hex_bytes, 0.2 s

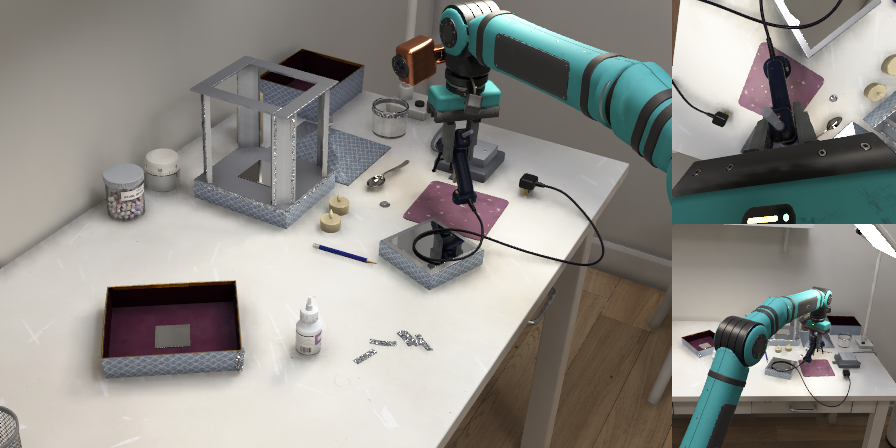R 236 832 1514, 0 100 0, -96 0 -26, 26. Camera 1714, 2 54 84, 100 -4 0

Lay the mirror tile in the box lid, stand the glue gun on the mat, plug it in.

7A67DD8518017FE76EFFF
